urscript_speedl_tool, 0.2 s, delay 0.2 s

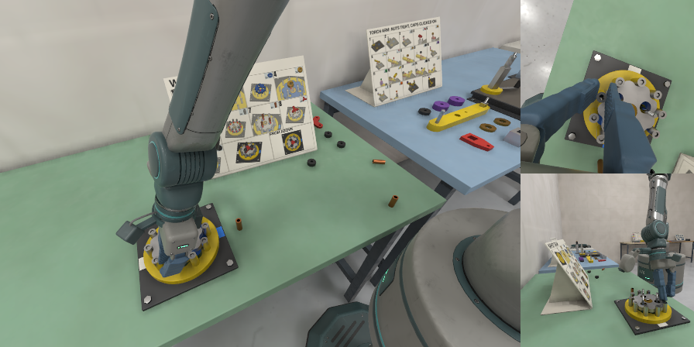R -199 435 216, -33 93 -14, -46 -3 89, 14. Camera 499, -2 69 72, 100 4 0

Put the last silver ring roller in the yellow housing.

speedl(in_tool([0.000, 0.000, 0.000, 0.00, 0.00, 0.00]), a=5)
rq_move(169)
